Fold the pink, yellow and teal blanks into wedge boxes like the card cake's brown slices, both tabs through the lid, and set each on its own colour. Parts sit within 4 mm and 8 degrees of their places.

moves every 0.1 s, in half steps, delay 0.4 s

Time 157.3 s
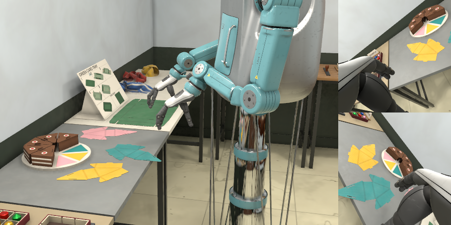C519 R492648712500600500401500486096t515488623i521606624m504606625e580571731 L504638620500600500599500513096t515512623i521394624m504394625e567596561

hold
L497500499
L491500495499506503500
L477498488496514511500
L461496480492522517500
L446494471490530522500e464492446
L436490462487538525500e452486429
L427486451482546529500e449476417
L418478442478550534500e447466408
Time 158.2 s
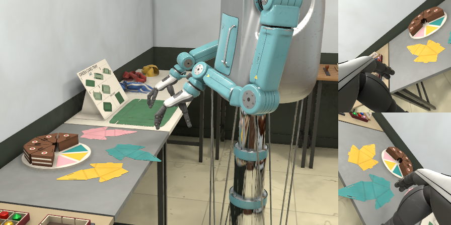C519 R492648712500600500401500486096t515488623i521606624m504606625e580571731 L501638619497600499600503509096t515512623i521394624m504394625e566596559

L416470432474554535500e443452398
L417462420469556535500e446438390
L418452407467558534500e454424389
L425440397464556533500e463412390
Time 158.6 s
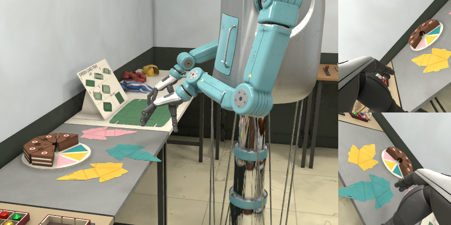C519 R492648712500600500401500486096t515488623i521606624m504606625e580571731 L490637612481598493597518485096t515512623i521394624m504394625e557593545

L435430391464554533500e475400393
L445422384463550531500
L459412380465546530500
L472406381467542530500
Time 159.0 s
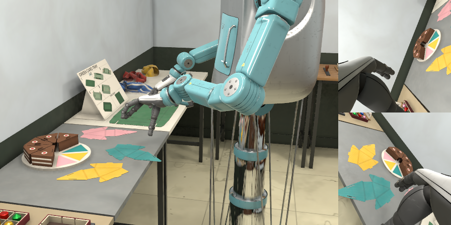C519 R492648712500600500401500486096t515488623i521606624m504606625e580571731 L471629596452587486576533444096t515512623i521394624m504394625e546580522

L487404386470538526500
L500402393475532524500
L510404402479528522500
L519412413484524522500
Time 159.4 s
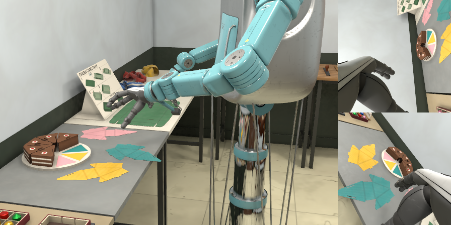C519 R492648712500600500401500486096t515488623i521606624m504606625e580571731 L456610569426566489536524410096t515512623i521394624m504394625e544558501

L525420428487520521500e560446472
L527430442490516517500
L522440456494512516500
L519456468494510511500
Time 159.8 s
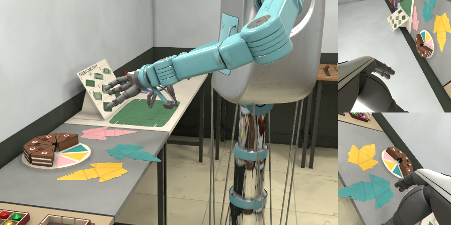C519 R492648712500600500401500486096t515488623i521606624m504606625e580571731 L456589546413550497509509401096t515512623i521394624m504394625e554538488

L515472478497506508500
L508486488
hold
hold
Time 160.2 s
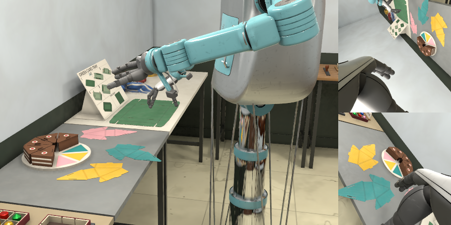C519 R492648712500600500401500486096t515488623i521606624m504606625e580571731 L461573533407538505495502400096t515512623i521394624m504394625e566529483

hold
hold
hold
R499500498
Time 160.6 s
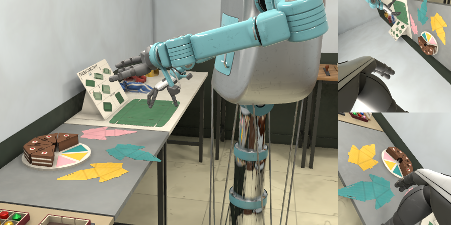C519 R492648712500600500401500486096t515488623i521606624m504606625e580571731 L463569530406534507493500400096t515512623i521394624m504394625e569527483

R492498492498498501500
R483494481498494501500
R475490472496490500500
R466486462494488501500e468508501
R460482452494484501500e462512497
R454474444494480501500e452510501
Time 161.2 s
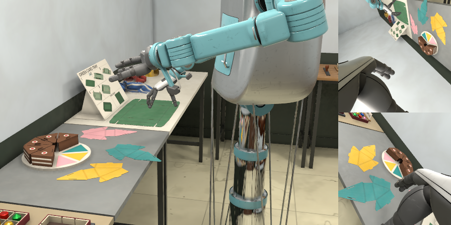C519 R491647711499600500401499485096t515488623i521606624m504606625e580571731 L463569530406535507493500400096t515512623i521394624m504394625e569527483

R450468439492476501500e443506505
R448462435492474501500
R449454433494470501500
R451446432494466502500
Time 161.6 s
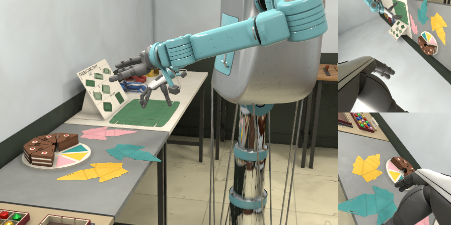C519 R483644702500600496403498475096t515488623i521606624m504606625e573573731 L463569530406535507493500400096t515512623i521394624m504394625e569527483

R453440433494464502500
R458436438496462502500e423478507
R465432443499460503500e421468508
R470428452501458502500e427464508
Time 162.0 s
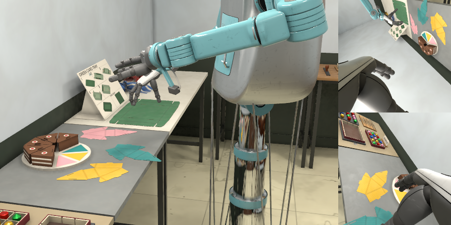C519 R473635687500600491410496456096t515488623i521606624m504606625e560573732 L463569530406535507493500400096t515512623i521394624m504394625e569527483

R476424460501458502500e431458508
R482424469503460503500e436452508
R488424477503462503500e443448509
R494424485505462502500e449446509
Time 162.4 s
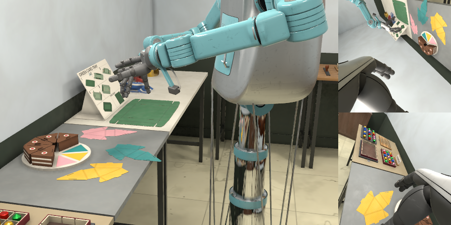C519 R465621674501600490427495432096t515488623i521606624m504606625e543569733 L463569530406535507493500400096t515512623i521394624m504394625e569527483

R499426492505464502500e458446509
R503428497505466502500e465446509
R505432502505468502500e471446508
R506436508503472501500e477448508
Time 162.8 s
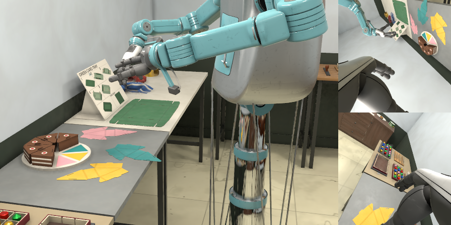C519 R461605668502600494450496414096t515488623i521606624m504606625e530559734 L463569530406535507493500400096t515512623i521394624m504394625e569527483

R508440509503474501500e483452507
R509444511503478501500e491456508
R511450510500480500500e492460508
R511458510500484500500e497466508
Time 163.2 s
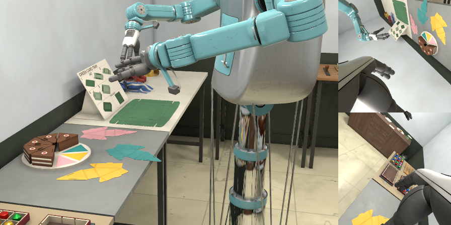C519 R462590668501600499473499404096t515488623i521606624m504606625e522548736 L463569530406535507493500400096t515512623i521394624m504394625e569527483

R510464509500486500500e498474505
R508472508500490500500e500478504
R505480507500492500500e499484503
R504486505
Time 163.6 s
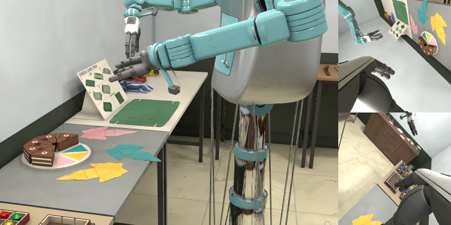C519 R464579671500600500488500401096t515488623i521606624m504606625e520538738 L463569530406535507493500400096t515512623i521394624m504394625e569527483

R501492502500498500500
R500498500
hold
hold
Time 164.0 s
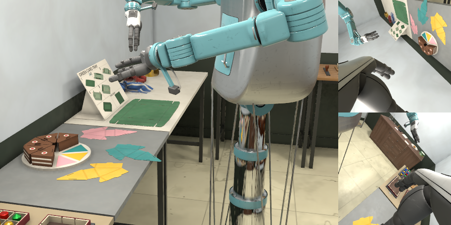C519 R466573672500600500496500400096t515488623i521606624m504606625e519533739 L463569530406535507493500400096t515512623i521394624m504394625e569527483

R500502500
R500508500 L500506500
R500514500e499522498 L500514500e500514500
R500522500e499536498 L500522500e500526500
R500530500e499542498 L500528500e502534499
R500534500e499544498 L500534500e502540499
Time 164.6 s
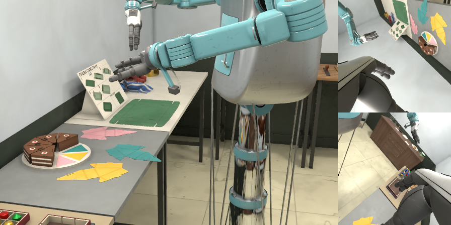C519 R466573672500600500496500400096t515488623i521606624m504606625e519533739 L463569530406535507493500400096t515512623i521394624m504394625e569527483

R500540500e498550496 L500542500e500546500
R500548500e499552498 L500548500e498546501
R500554500e499554498 L500554500e498550501
R500552500e499554498 L498550501e498550501
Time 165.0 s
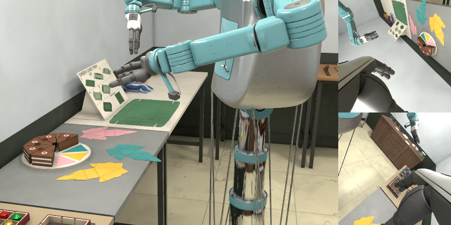C519 R466577672500600500496500400096t515488623i521606624m504606625e519539739 L463573530406535507493500400096t515512623i521394624m504394625e569532483

R500544500e499548498 L500544500e500546500
R500536500e497542499 L500536500e500540500
R500540500e497544499 L500542500e500542500
R500542500e497544499 L500542500e500542500
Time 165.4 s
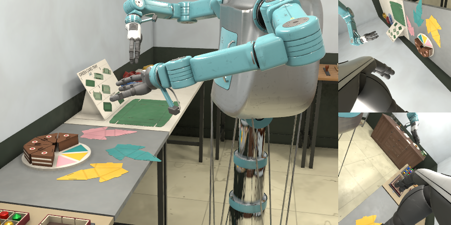C519 R466586672500600500496500400096t515488623i521606624m504606625e519550738 L463582530406534507493500400096t515512623i521394624m504394625e569542483

R500540500e497544499 L500540500e500540500
R500540500e497544499 L500540500e500540500
R500540500e497544499 L500540500e500540500
R500540500e498542501 L500540500e500540500
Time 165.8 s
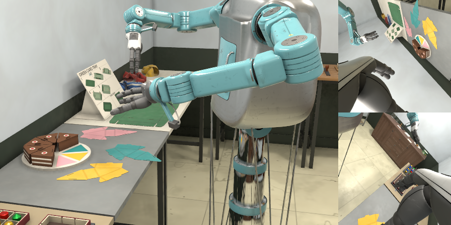C519 R466597672500600500496500400096t515488623i521606624m504606625e519560738 L463593530406535507493500400096t515512623i521394624m504394625e569551483

R500540500e498542501 L500538500e499540498
R500542500e498546501 L500542500e499542498
R500542500e497548499 L500542500e499544498
R500542500e497546499 L500542500e499542498
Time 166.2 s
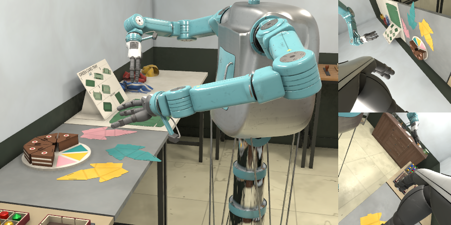C519 R466605672500600500496500400096t515488623i521606624m504606625e519569738 L463602530406535507493500400096t515512623i521394624m504394625e569560482

R500540500e496542500 L499540498e499540498
R500542500e496544502 L499544498e499544498
R500546500e496548502 L500548500e499546498
R500548500e498550501 L501548502e499546498
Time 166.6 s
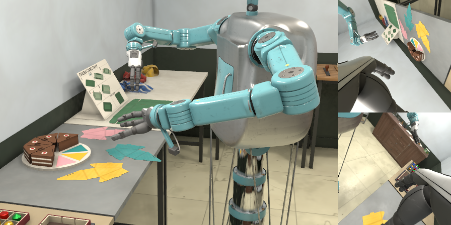C519 R466614672500600500496500400096t515488623i521606624m504606625e519579738 L463610531406535507493500400096t515512623i521394624m504394625e569569482

R500544500e496548500 L500542500e499542498
R500546500e496548500 L500546500e497544499
R500544500e496546502 L500544500e497544499
R500546500e496546502 L500546500e497544499
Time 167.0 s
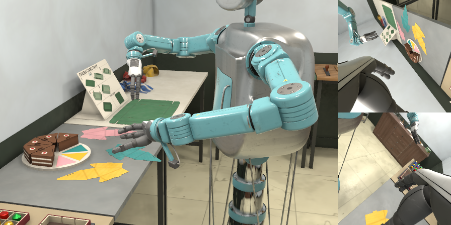C519 R466622672500600500496500400096t515488623i521606624m504606625e518589739 L463619530406535507493500400096t515512623i521394624m504394625e569578482

R500544500e496546502 L500544500e497542499
R500544500e496546502 L500544500e497542499
R500544500e496546502 L499544498e497540499
R500544500e496544502 L500546500e497540499
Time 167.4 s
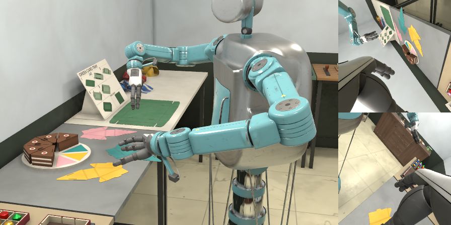C519 R466633672500600500496500400096t515488623i521606624m504606625e518599739 L463630530406535507493500400096t515512623i521394624m504394625e569588482

R500542500e496542502 L500540500e497538499
R500542500e496542502 L500540500e497536499
R500540500e496540502 L500538500e497534499
R500538500e496538502 L500538500e497534499
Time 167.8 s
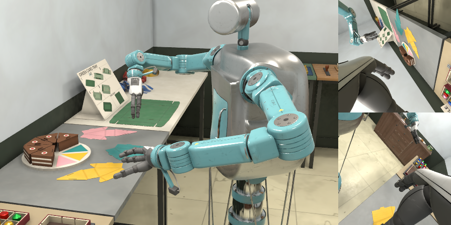C519 R466643672500600500496500400096t515488623i521606624m504606625e517609740 L463639530406535507493500400096t515512623i521394624m504394625e568596481

R500536500e496538502 L500538500e497532499
R500536500e497538503 L500536500e497530497
R501532502e495538504 L500530500e499528498
R501524502e494536502 L500524500e499524498
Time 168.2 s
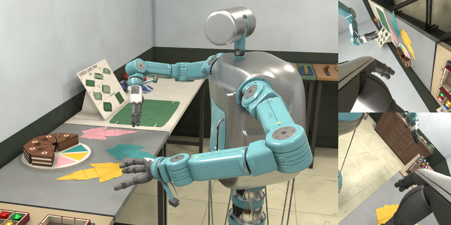C519 R466652672500600500496500400096t515488623i521606624m504606625e517618740 L463648530406535507493500400096t515512623i521394624m504394625e568604481

R500516500e496526502 L501516502e499516498
R502508499e497514499 L500508500
hold
L500502500
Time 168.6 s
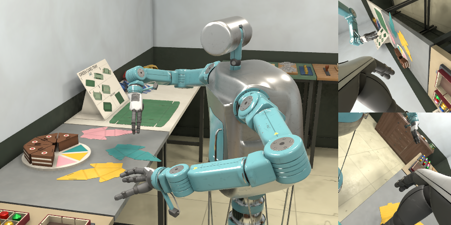C519 R466659672500600500496500400096t515488623i521606624m504606625e516626741 L463655530406535507493500400096t515512623i521394624m504394625e568611480

hold
hold
hold
B500499501
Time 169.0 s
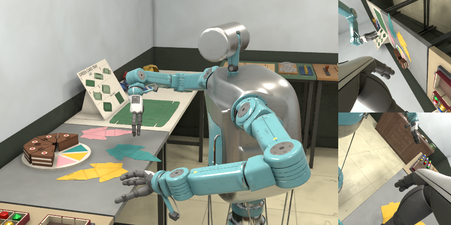C519 R466661672500600500496500400096t515488623i521606624m504606625e516630741 L463657530406534507493500400096t515512623i521394624m504394625e568613480

B498492503
B495483507
B493472512
B491463516
B489454519
B487448522
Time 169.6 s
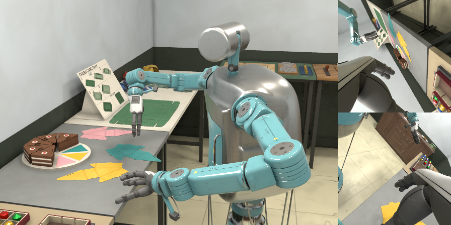C519 R466661673500600500496500400096t515488623i521606624m504606625e516630742 L463658531406535506493500400096t515512623i521394624m504394625e568613481

B486442525
B485438527
B484436528
B484436527
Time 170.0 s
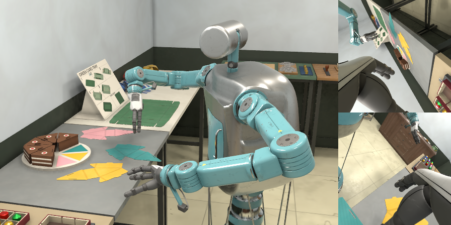C519 R465661684500600500501500400096t515488623i521606624m504606625e512630755 L469658542406535502498500400096t515512623i521394624m504394625e576613497

B485438527
B486441526
B487445524
B488450521
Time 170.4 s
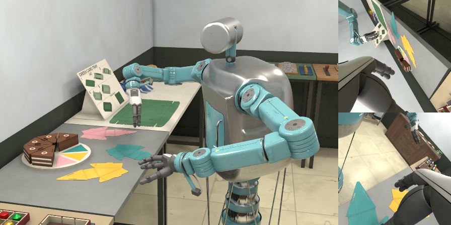C519 R463661702500600500509500400096t515488623i521606624m504606625e503630777 L478657561406534495506500400096t515512623i521394624m504394625e588613525

B490458518
B492467514
B494476510
B496486506
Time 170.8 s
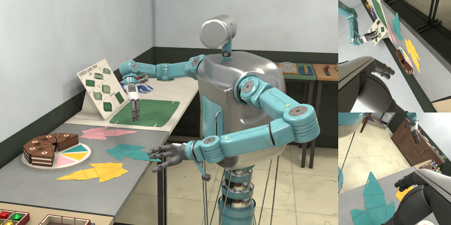C519 R459661720500600500517500401096t515488623i521606624m504606625e493630798 L485657581407534487514500401096t515512623i521394624m504394625e598613554

hold
hold
hold
hold
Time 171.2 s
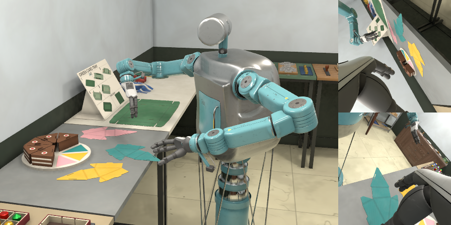C519 R455661731500600500521500402096t515488623i521606624m504606625e487630810 L489657593408535483518500402096t515512623i521394624m504394625e602613571

hold
hold
hold
R496504471500498500500 L500514500
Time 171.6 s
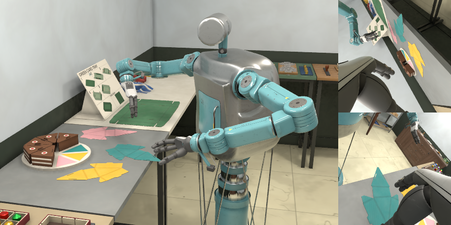C519 R455661731500600500522500402096t515488623i521606624m504606625e486630811 L489658593408535482519500402096t515512623i521394624m504394625e603613572

R494508441500494500500 L502528499
R491514419499492498500 L501540497
R490520411497492499500 L502544495
R490530413498490501500 L503546497
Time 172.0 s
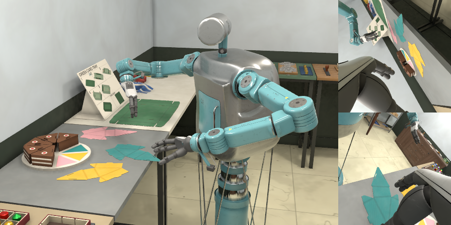C519 R455661732500600500522500402096t515488623i521606624m504606625e486630811 L489658594408535483519500402096t515512623i521394624m504394625e603613572

R490540417498492501500 L502546499
R491550419498492501500 L502542499
R492558425500494500500 L502534499
R493570444501494502500 L502520499
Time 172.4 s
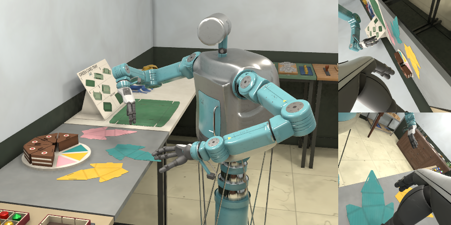C519 R454664716501600499527499404096t515488623i521606624m504606625e477639797 L489665593408534483519500402096t515512623i521394624m504394625e601616572

R495578463
R499580483498498501500 L500500500
R500570496
R500542500
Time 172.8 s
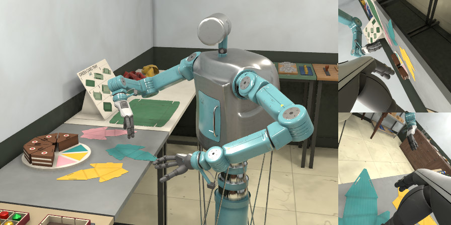C519 R452676697501600499533499406096t515488623i521606624m504606625e472646781 L490674593408534483519500402096t515512623i521394624m504394625e600620572

R500514500
hold
hold
R500520500
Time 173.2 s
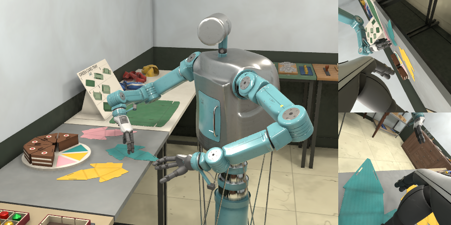C519 R452690694501600499534499406096t515488623i521606624m504606625e475653777 L490675593408535483519500402096t515512623i521394624m504394625e599621572

R500538500
R500538500
R500526500
R500512500
R500504500
